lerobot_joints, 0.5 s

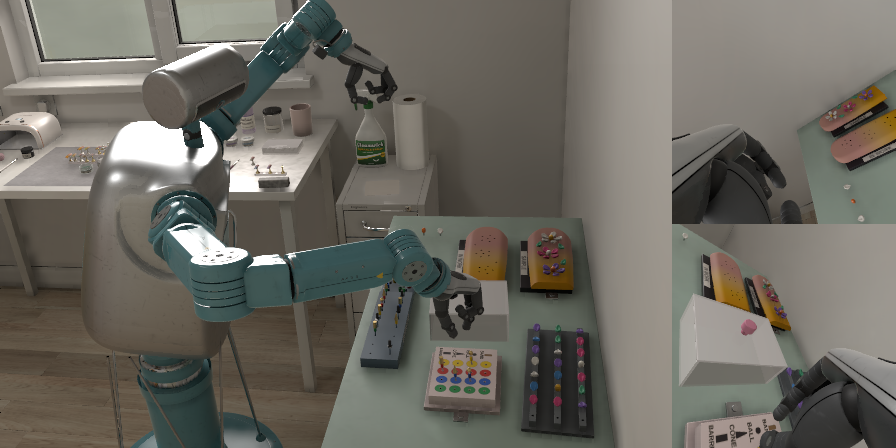R joints -35 106 49 91 112 -47 -20, 588 -421 91, 5 3 -100, 88 46 6, 6, tips 15 32 124, 16 61 125, 6 43 74. L joints 142 25 -78 95 89 -101 70, 521 83 337, 0 0 -100, -100 -1 0, 8, tips 18 -31 106, 18 -63 108, 6 -43 74. Torso joints 150. Base. Camera 342 -1530 879, 4 89 -45, 99 -9 -9
{"right_j1.pos": -35.1, "right_j2.pos": 106.0, "right_j3.pos": 48.7, "right_j4.pos": 91.4, "right_j5.pos": 112.2, "right_j6.pos": -46.9, "right_j7.pos": -19.6, "right_grip.pos": 6, "right_thumb_x.pos": 15.3, "right_thumb_y.pos": 31.8, "right_thumb_z.pos": 124.2, "right_index_x.pos": 15.6, "right_index_y.pos": 61.3, "right_index_z.pos": 125.3, "right_middle_x.pos": 6.2, "right_middle_y.pos": 43.5, "right_middle_z.pos": 73.9, "left_j1.pos": 141.7, "left_j2.pos": 25.1, "left_j3.pos": -78.2, "left_j4.pos": 94.7, "left_j5.pos": 89.4, "left_j6.pos": -101.4, "left_j7.pos": 69.8, "left_grip.pos": 8, "left_thumb_x.pos": 17.8, "left_thumb_y.pos": -30.8, "left_thumb_z.pos": 106.4, "left_index_x.pos": 17.9, "left_index_y.pos": -63.5, "left_index_z.pos": 107.7, "left_middle_x.pos": 6.4, "left_middle_y.pos": -43.3, "left_middle_z.pos": 74.0, "t1.pos": 150.2, "forward.pos": 0.0, "left.pos": 0.0, "turn_left.pos": 0.0}

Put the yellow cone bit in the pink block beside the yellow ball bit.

{"right_j1.pos": -25.2, "right_j2.pos": 99.0, "right_j3.pos": 44.8, "right_j4.pos": 118.5, "right_j5.pos": 91.2, "right_j6.pos": -49.2, "right_j7.pos": 9.2, "right_grip.pos": 5, "right_thumb_x.pos": 15.2, "right_thumb_y.pos": 32.0, "right_thumb_z.pos": 124.2, "right_index_x.pos": 15.2, "right_index_y.pos": 61.7, "right_index_z.pos": 125.2, "right_middle_x.pos": 6.1, "right_middle_y.pos": 43.4, "right_middle_z.pos": 73.4, "left_j1.pos": 141.7, "left_j2.pos": 25.1, "left_j3.pos": -78.2, "left_j4.pos": 94.8, "left_j5.pos": 89.4, "left_j6.pos": -101.4, "left_j7.pos": 69.8, "left_grip.pos": 8, "left_thumb_x.pos": 17.9, "left_thumb_y.pos": -30.8, "left_thumb_z.pos": 106.4, "left_index_x.pos": 18.5, "left_index_y.pos": -63.1, "left_index_z.pos": 107.7, "left_middle_x.pos": 6.4, "left_middle_y.pos": -43.4, "left_middle_z.pos": 74.0, "t1.pos": 150.2, "forward.pos": 0.0, "left.pos": -0.2, "turn_left.pos": 0.0}
